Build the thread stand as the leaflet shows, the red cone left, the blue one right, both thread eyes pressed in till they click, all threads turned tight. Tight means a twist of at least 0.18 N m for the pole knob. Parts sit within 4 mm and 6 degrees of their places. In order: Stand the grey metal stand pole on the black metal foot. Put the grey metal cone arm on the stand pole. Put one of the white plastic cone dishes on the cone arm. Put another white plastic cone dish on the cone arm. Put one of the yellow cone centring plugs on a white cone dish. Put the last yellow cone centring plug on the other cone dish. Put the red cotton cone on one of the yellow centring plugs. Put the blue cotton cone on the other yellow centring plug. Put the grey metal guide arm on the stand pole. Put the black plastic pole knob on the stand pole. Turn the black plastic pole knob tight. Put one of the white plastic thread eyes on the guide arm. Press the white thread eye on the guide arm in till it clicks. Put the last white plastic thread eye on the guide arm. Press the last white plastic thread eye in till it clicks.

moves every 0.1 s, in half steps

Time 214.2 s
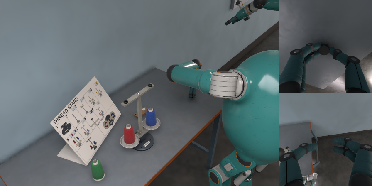C538 R631664637454571554576500565037t500472629i512526630m488526630e727630580 L574766587500600500524500597019t500516644i512481646m488481646e533683528

Lt500476488
hold
L500498500
L500484500
L500464500500498500500
L500440500
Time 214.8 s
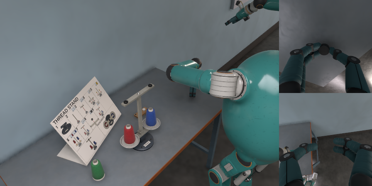C538 R631664637454571553576500565037t500472629i512526630m488526630e727630580 L574762587500600500523500597019t500516644i512481646m488481646e532681528

L498422499500494500500e478450504
L498406496500486500500
L493398493498478499500
L486392488498468499500
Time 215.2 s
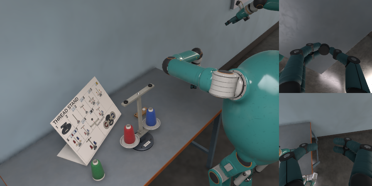C538 R631664637454571553576500565037t500472629i512526630m488526630e727630580 L573743586500600501514499599019t500516644i512481646m488481646e527670528

L481396482498460499500
L477400474498458499500
L472402471498458499500
L466406464500458500500
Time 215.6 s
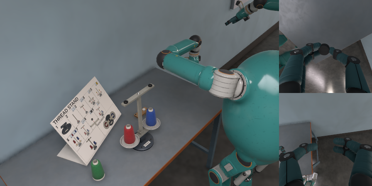C538 R631664637454571553576500565037t500472629i512526630m488526630e727630580 L568721581500600500483500599019t500516644i512481646m488481646e519658523

L459412457500458500500
L453418453498458499500
L448420449498458499500
L447428444498458499500
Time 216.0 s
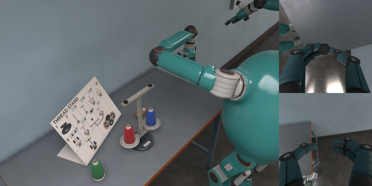C538 R631664637454571553576500565037t500472629i512526630m488526630e727630580 L558702571500600501453499588019t500516644i512481646m488481646e510648512

L443434441498458499500
L438438438497458501500
L436444434497458501500
L433450432498458499500
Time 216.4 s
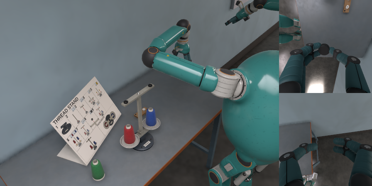C538 R631664637454571553576500565037t500472629i512526630m488526630e727630580 L545689557500600500428500569019t500516644i512481646m488481646e502640496

L431454431498458499500e474468407
L430460429498458499500
L431462428499458502500
L428468425499458502500
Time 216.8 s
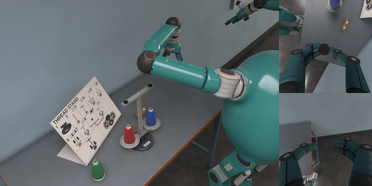C538 R631664637454571553576500565037t500472629i512526630m488526630e727630580 L532681544500600500411500546019t500516644i512481646m488481646e497634475

L428470425500460500500
L428476425498460499500i500523490
L426478424497458501500
L426482424499458502500
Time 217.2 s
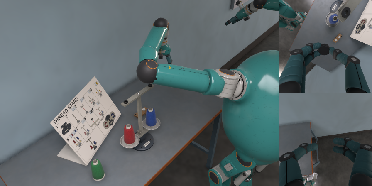C538 R631664637454571553576500565037t500472629i512526630m488526630e727630580 L514674526500600500401500513018t500516644i512481646m488481646e498632454

L424486423500458500500
L425490422500458500500
L425494422499460502500
L428500425499468502500
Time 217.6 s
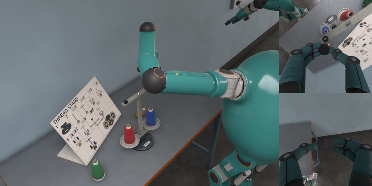C538 R631664637454571553576500565037t500472629i512526630m488526630e727630580 L498672509500600500402500482018t500516644i512481646m488481646e503630435

L433504432500476500500
L447508446
L465512463497496501500
L483508483
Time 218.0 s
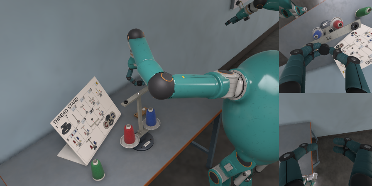C538 R631664637454571553576500565037t500472629i512526630m488526630e727630580 L487673498501600501404501471018t500516644i512481646m488481646e508628426

hold
L500500500
hold
Lt500477489
hold
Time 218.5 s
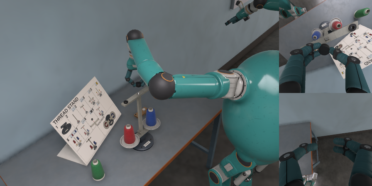C538 R631664637454571553576500565037t500472629i512526630m488526630e727630580 L486674497500600500404500471018t500516644i512481646m488481646e508628426

hold
L499504487
L497510473e514502476
L498516474
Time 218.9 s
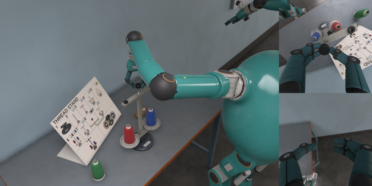C538 R630664637454571553576500565037t500472629i512526630m488526630e727631580 L486675495500600500404500471019t500517644i512481646m488481646e510628424

L499518487
L499516497
L500514500
L500510500
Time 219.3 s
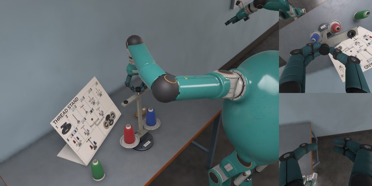C538 R631664637454571553576500565037t500472629i512526630m488526630e727631580 L485679493500600500404500471019t500517644i512481646m488481646e511628422

L500508500
L500506500
L500506500
L500506500
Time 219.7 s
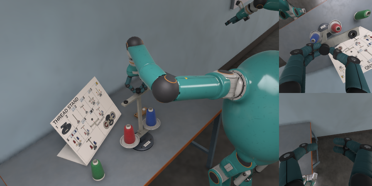C538 R631664637454571553576500565037t500472629i512526630m488526630e727631580 L485680493500600500404500471019t500517644i512481646m488481646e511628422

L500506500
L500504500
hold
hold
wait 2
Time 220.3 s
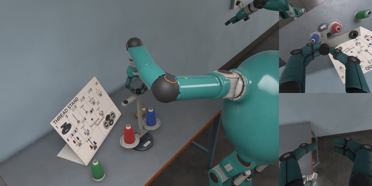C538 R631664637454571553576500565037t500472629i512526630m488526630e727631580 L485681493500600500404500471019t500517644i512481646m488481646e511628422

L500502500
L500504500
hold
hold
L498502499500542500500
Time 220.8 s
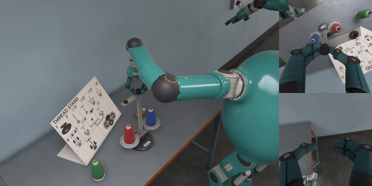C538 R631664637454571553576500565037t500472629i512526630m488526630e727631580 L486681493500600500404500471019t500517644i512481645m488481645e511628422

L498502499499586502500
L500502500499602502500
L501502498499602502500
L500502500500602500500
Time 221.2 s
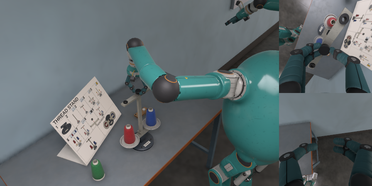C538 R631664637454571553576500565037t500472629i512526630m488526630e727631580 L486681492500600500407500538019t500517644i512482645m488482645e511628422

L500502500500604500500e497508498
L500504500499604502500
L500504500499602502500
L498502499499602502500
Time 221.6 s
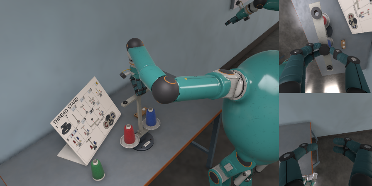C538 R631664637454571553576500565037t500472629i512526630m488526630e727630580 L486681492500600500459500591018t500517644i512482645m488482645e511629422

L498502499500602500500
L498504499500602500500
L498504499500602500500
L500502500500604500500
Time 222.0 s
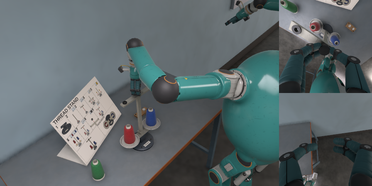C538 R631664637454571553576500565037t500472629i512526630m488526630e727630580 L486682492501600500524500597018t500517644i512482645m488482645e511629422

L499504502500602500500
L499504502501602503500e498508499
L500504500501602503500
L498504499500602500500
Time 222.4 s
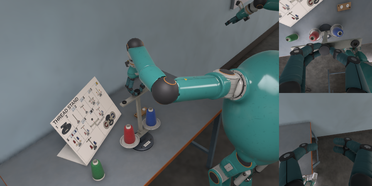C538 R631664637454571553576500565037t500472629i512526630m488526630e727631580 L486682493500600500589500545018t500517644i512482645m488482645e511630422

L498504499498602499500
L500504500500604500500
L500504500500604500500
L500504500499602502500
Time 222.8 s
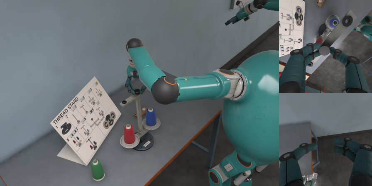C538 R631664637454571553576500565037t500472629i512526630m488526630e727631580 L486682492501600500596499471018t500517644i512482645m488482645e511630422

L500504500499602502500
L500504500500602500500e497506501
L499504502498596499500
L499504502500562500500
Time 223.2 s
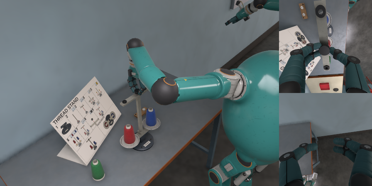C538 R631664637454571553576500565037t500472629i512526630m488526630e727631580 L486682492500600500551500414018t500517644i512482645m488482645e510630422

L498504499500522500500
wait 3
Lt500487495i500511496m500511496
Lt500499500i500501500m500501500
Lt500501500i500499500m500499500
L500504500t500502500i500497500m500497500
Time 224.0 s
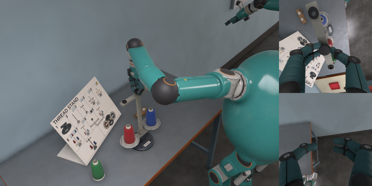C538 R631664637454571553576500565037t500472629i512526630m488526630e727631580 L485682492500600500542500409022t500519645i512480646m488481645e510630422

Lt500503500i500497500m500496500
Li500497500
Lt500502500
Lt500503500
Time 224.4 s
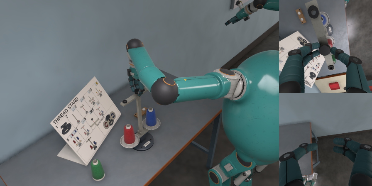C538 R631664637454571553576500565037t500472629i512526630m488526630e727631580 L485682492500600500542500409028t500522645i512477646m488477646e510630422

Lt500504501i500498501m500499501
Lm500498501
L500500500500476500500
L500500500500436500500
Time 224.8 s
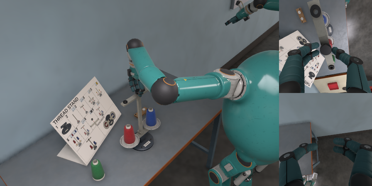C538 R631664637454571554576500565037t500472629i512526630m488526630e727631580 L485682492500600500548500412033t500525646i512475646m488475646e510630422

L500500500500406500500t500501500i500499500
L500500500501396498500
L502500501501394498500
L500500500500394500500e497504501
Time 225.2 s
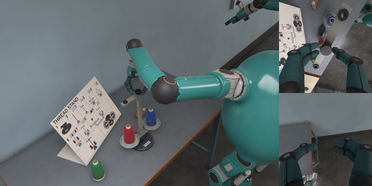C538 R631664637454571553576500565037t500472629i512526630m488526630e727631580 L486682492501600500595499468034t500526646i512475646m488475646e511629422

L500500500500394500500
L501498503500394500500
L500502500500394500500
L500500500502394501500
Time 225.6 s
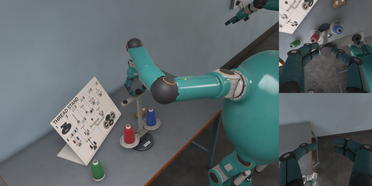C538 R631664637454571553576500565037t500472629i512526630m488526630e727630580 L486682493500600500590500544034t500526646i512475646m488475646e510630422

L501500498501394498500
L502498501501394498500
L499500502500394500500
L500500500500396500500e500504500
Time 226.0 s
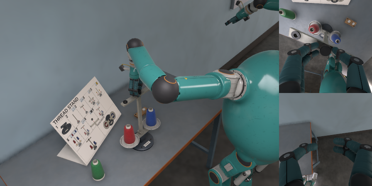C538 R631664637454571553576500565037t500472629i512526630m488526630e727630580 L486682493501600500531500595034t500526646i512475646m488475646e511629422

L500500500500396500500
L500500500500394500500
L500498500502394501500
L502500501500394500500
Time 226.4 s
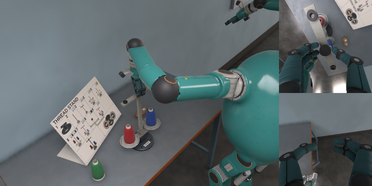C538 R631664637454571554576500565037t500472629i512526630m488526630e727631580 L486682493500600500465500594034t500526646i512475646m488475646e511629422

L502500501501394498500
L500500500501394498500e498504499
L500500500500394500500
L500500500500394500500
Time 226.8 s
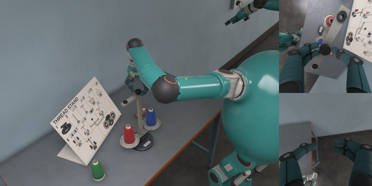C538 R631664637454571554576500565037t500472629i512526630m488526630e727631580 L486682493500600500405500531034t500526646i512475646m488475646e511629422

L500500500500394500500
L500500500500394500500
L502500501501394498500
L502500501503394499500
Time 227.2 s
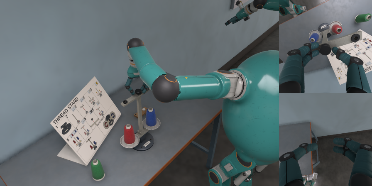C538 R631664637454571553576500565037t500472629i512526630m488526630e727631580 L486682493500600500411500455034t500526646i512475646m488475646e511628422

L500498500502394501500e498504499
L500500500500394500500
L500500500501394498500
L500502500501394498500
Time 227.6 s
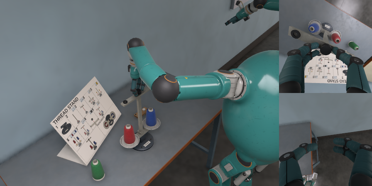C538 R631664637454571553576500565037t500472629i512526630m488526630e727630580 L486682493500600500470500405034t500526646i512475646m488475646e511628422

L500500500500418500500
L500500500500460500500
hold
hold
